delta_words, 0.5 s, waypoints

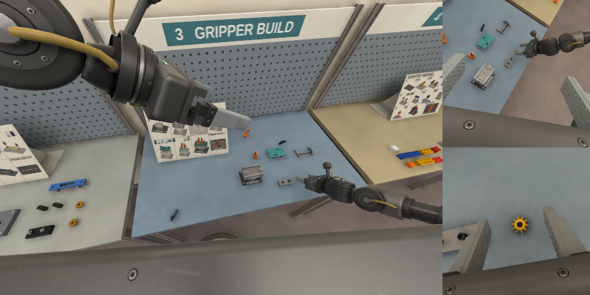R 430 707 328, -12 78 62, 98 0 18, 60. L -1 162 212, 72 59 36, 52 -12 -85, 110. Base. Camera 1611, 0 81 59, 100 0 0

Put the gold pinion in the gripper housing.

R down 26 away 5 tipnear 1 ccw 3 close 22 L right 0 B500500500
